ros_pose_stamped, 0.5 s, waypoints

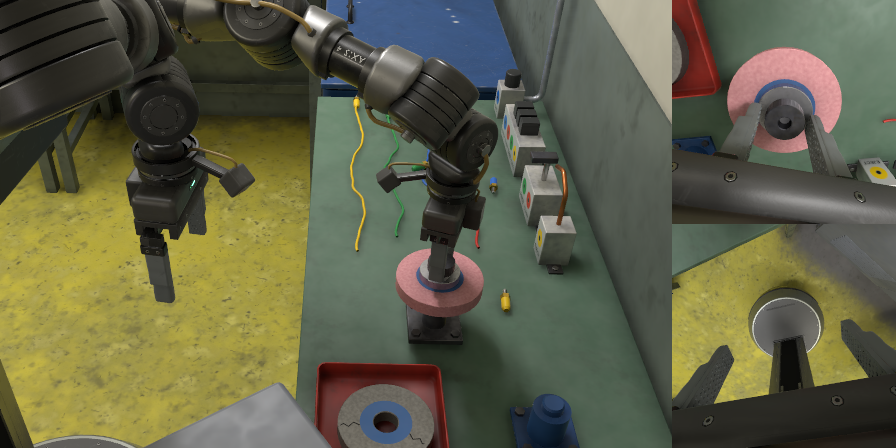R 381 -71 253, 0 0 -100, 0 -100 0, 110. L 684 117 131, 0 0 -100, 19 98 0, 46. Camera 657 -711 842, -12 77 -62, 99 16 1
right_pose: {position: {x: 0.3806, y: -0.0712, z: 0.2530}, orientation: {x: 1.000, y: 0.000, z: 0.000, w: 0.000}}
right_gripper: {position: 0.1100}
left_pose: {position: {x: 0.6844, y: 0.1175, z: 0.1309}, orientation: {x: -0.096, y: -0.995, z: -0.002, w: 0.000}}
left_gripper: {position: 0.0462}

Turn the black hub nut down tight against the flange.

right_pose: {position: {x: 0.3806, y: -0.0712, z: 0.2529}, orientation: {x: 1.000, y: 0.000, z: 0.000, w: 0.000}}
left_pose: {position: {x: 0.6849, y: 0.1174, z: 0.1302}, orientation: {x: -0.036, y: -0.999, z: 0.000, w: 0.001}}
left_gripper: {position: 0.0344}
